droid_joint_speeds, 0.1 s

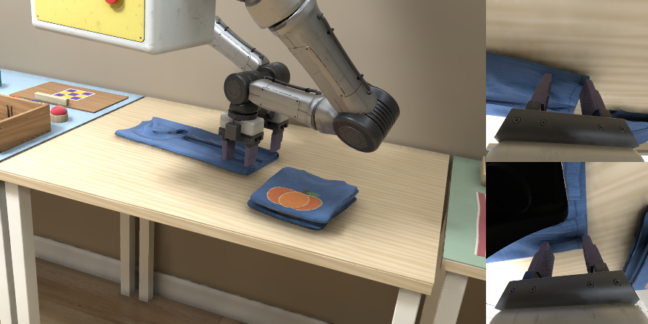R joints 33 33 -80 119 39 -92 81, 298 -96 817, 0 0 -100, -1 -100 0, 50. L joints 70 -2 -114 78 73 -64 -92, 424 -96 817, 0 0 -100, -1 -100 0, 50. Torso joints 501. Base. Camera -785 -737 1325, 80 46 -38, 53 -85 8

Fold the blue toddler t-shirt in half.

[-0.02, -0.01, -0.01, -0.04, -0.02, 0.03, -0.01, 0.46, -0.02, -0.01, -0.01, -0.02, -0.01, 0.01, -0.01, 0.47, -0.001, 0.000, 0.000, 0.00]
